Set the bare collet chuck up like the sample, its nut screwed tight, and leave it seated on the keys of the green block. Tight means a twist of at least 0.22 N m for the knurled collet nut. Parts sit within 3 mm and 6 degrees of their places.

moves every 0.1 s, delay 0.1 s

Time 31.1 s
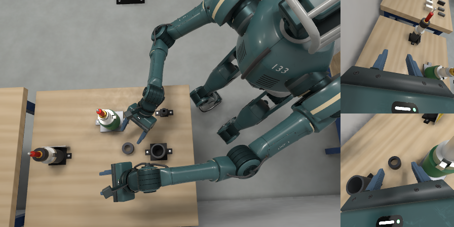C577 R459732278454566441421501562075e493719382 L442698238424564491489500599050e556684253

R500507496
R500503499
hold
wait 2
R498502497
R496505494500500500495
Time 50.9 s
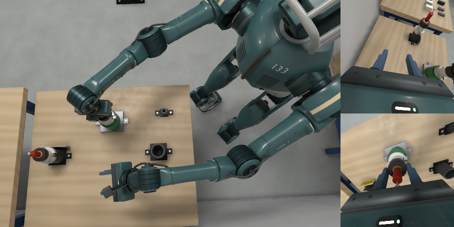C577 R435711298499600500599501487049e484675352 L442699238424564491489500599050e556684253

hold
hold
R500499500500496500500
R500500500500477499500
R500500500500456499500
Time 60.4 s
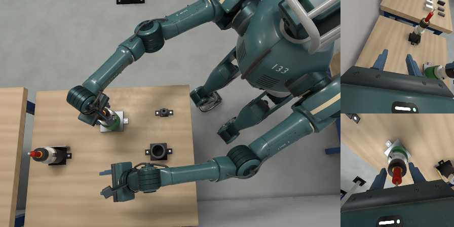C577 R435711298500600500466500406060e482670354 L442699238424564491489500599050e556684253

R500500500500444499500
R500500500500453499500
R500500501500466499500
R500500500500482499500
R500500500500494500500
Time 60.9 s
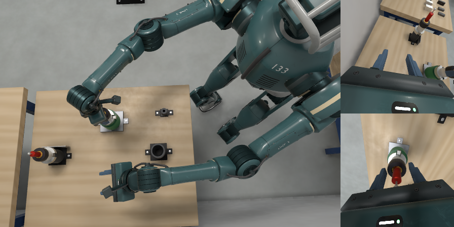C577 R435711298500600500545500410060e482669355 L442699238424564491489500599050e556684253

hold
hold
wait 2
R500501501
R499502501500500500460
R499502501500500500460
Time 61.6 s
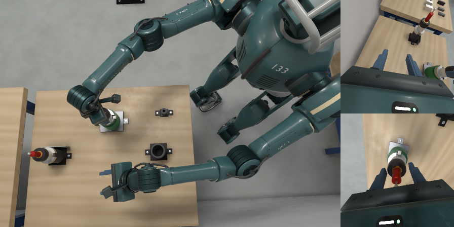C577 R435711298500600500546500411060e482669355 L442699238424564491489500599050e556684253

R500501500500500500460
R500500500500500500460
R500500500500501500490
R500500500500511500490
R500500500500523500490
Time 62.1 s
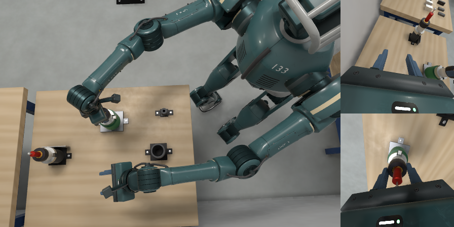C577 R435712298500600500546500411049e482670355 L442699238424564491489500599050e556684253

R500500500500537500500e501504498 Le501500500
R500500500500547501500
R500500500501553501500
R500500500501554501500
R500500501501554501500
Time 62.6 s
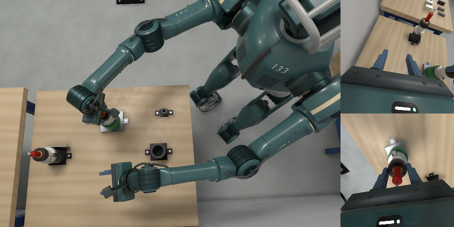C577 R435712298501600500480500402049e482671355 L442699238424564491489500599050e556684253

R501500501501554502500
R501500501501555501500
R500500501501555501500
R500500501501555501500
R501500501501554501500
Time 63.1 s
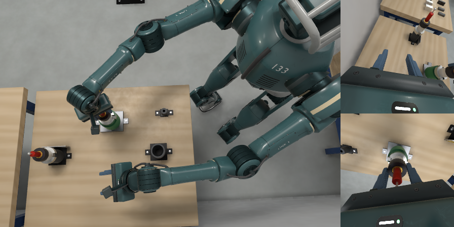C577 R435712298500600500407500462049e482671355 L442699238424564491489500599050e556684253

R501500501501554501500
R500500501501554501500e502504498
R500500501501554501500
R500500501501554501500
R501500501501555502500
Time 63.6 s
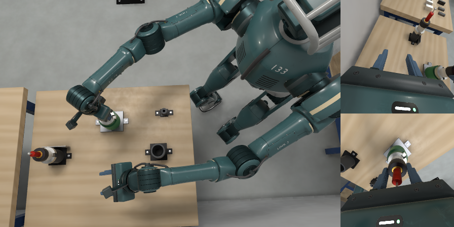C577 R435712298501600500416501555049e483673354 L442699238424564491489500599050e556684253

R501501501501555502500
R500501501502555502500
R500501501502554501500
R500501501502554501500
R500501502502554501500e503504496
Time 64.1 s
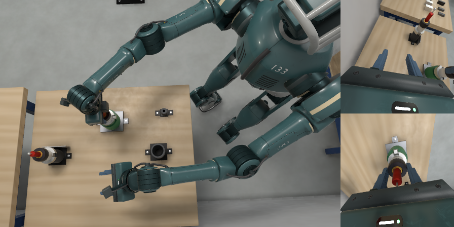C577 R435712297500600499499501600049e483674354 L442699238424564491489500599050e556684253

R501501502502555501500
R501501502502555500500
R501501501502555500500
R501501501502553499500
R502501501502548500500
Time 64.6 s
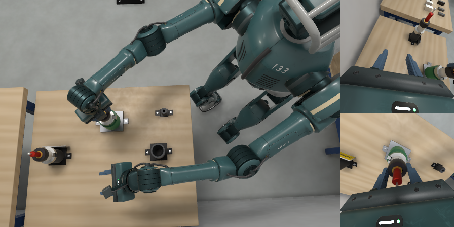C577 R435712298499600499582501557049e483676353 L442699238424564491489500599050e556684253

R502501501501541500500
R502501501501532499500
R502501501500525499500
R501501501500515499500
hold
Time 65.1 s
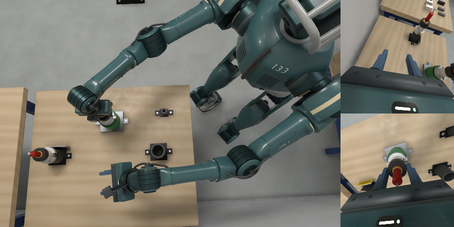C577 R435712298499600500600501496049e484676353 L442699238424564491489500599050e556684253

hold
hold
R501500500500503499526
hold
hold
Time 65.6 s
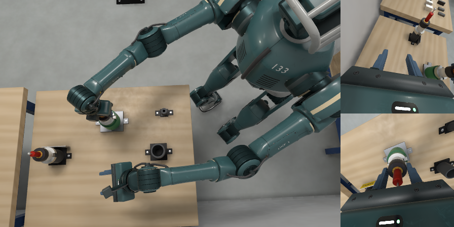C577 R435712298500600500600500490055e484676352 L442699238424564491489500599050e556684253

R501500499
hold
R500500499
R499497499498500501500
R499492498495500502500
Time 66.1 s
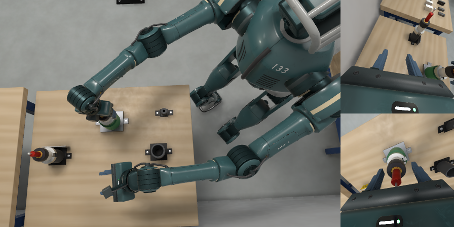C577 R435712298501600500599499488075e484676352 L442699238424564491489500599050e556684253

R500487500491500502500
R500483503487500503500e491518526
R501483509483500504500e490527533
R503486515482500504500
R505490521482500504500
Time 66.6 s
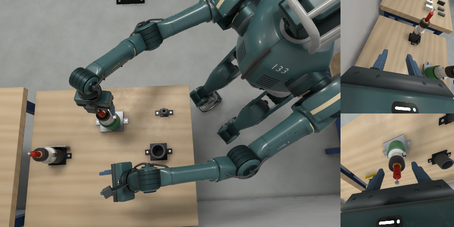C577 R436704300494597478599503488075e480683363 L442699238424564492489500599050e556684253

R505492524482500504500
R506494525482500503500
R506493525482500503500
R506493525482500504500
R506492526482500504500
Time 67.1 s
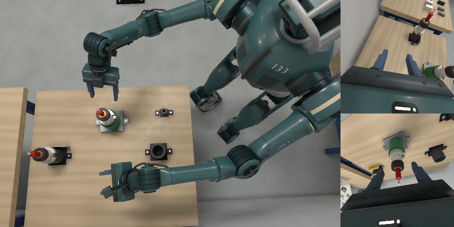C577 R439700313487585449599507486075e481699386 L442699238424564492489500599050e556684253

R505493523484500503500
R504495517488500502500
R502497510493500501500
R501499504497500501500
hold
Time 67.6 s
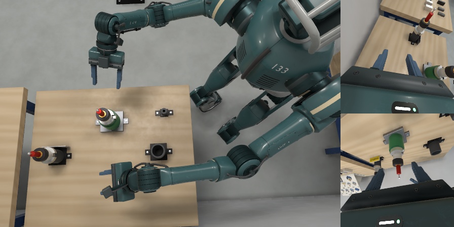C577 R441697322483571432598508485075e487709402 L442699238424564491489500599050e556684253

hold
hold
hold
hold
hold
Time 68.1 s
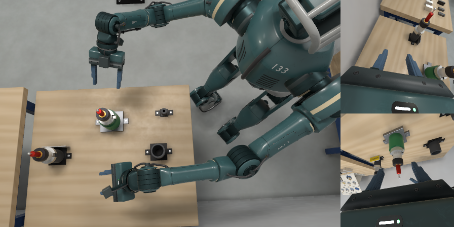C577 R441697322483571431598509485075e487709402 L442699238424564491489500599050e556684253

hold
hold
hold
